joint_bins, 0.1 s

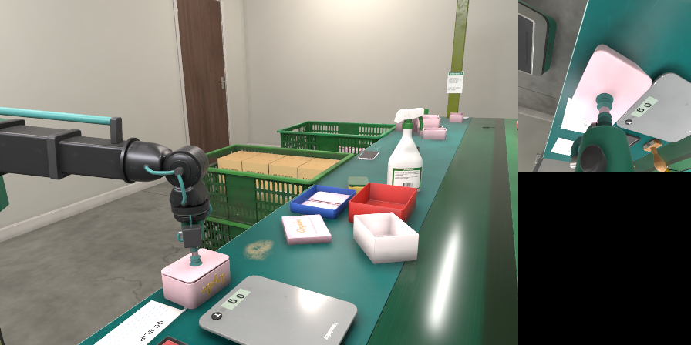R joints -24 83 101 101 -2 -83 74, 669 276 53, 2 -2 -100, 76 65 0, 0. Torso joints 575. Camera 1119 -194 407, -52 81 -27, 85 52 -4

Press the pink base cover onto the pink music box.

128 127 128 128 128 129 128 0 128
